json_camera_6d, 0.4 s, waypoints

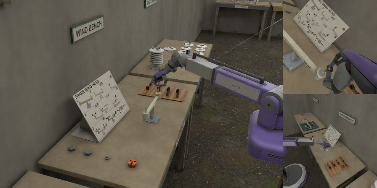R 117 -49 1858, -1 90 43, -99 -6 10, 2, tips 18 32 104, 19 65 104, 7 33 70, -8 29 64, -17 31 57. Base. Camera 938, 2 -90 -44
{"arm": {"position": [0.117, -0.049, 1.858], "rotation": [-0.118, 0.424, -0.898, -0.993, -0.057, 0.103], "gripper": 0.002, "thumb": [0.018, 0.032, 0.104], "index": [0.019, 0.065, 0.104], "middle": [0.007, 0.033, 0.070], "ring": [-0.008, 0.029, 0.064], "little": [-0.017, 0.031, 0.057]}, "base": [0.000, 0.000, 0.000]}

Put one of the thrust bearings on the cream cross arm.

{"arm": {"position": [0.115, -0.039, 1.863], "rotation": [-0.118, 0.427, -0.896, -0.993, -0.046, 0.109], "gripper": 0.000, "thumb": [0.018, 0.038, 0.101], "index": [0.019, 0.059, 0.101], "middle": [0.007, 0.033, 0.070], "ring": [-0.008, 0.029, 0.064], "little": [-0.016, 0.030, 0.058]}, "base": [0.000, 0.000, 0.000]}
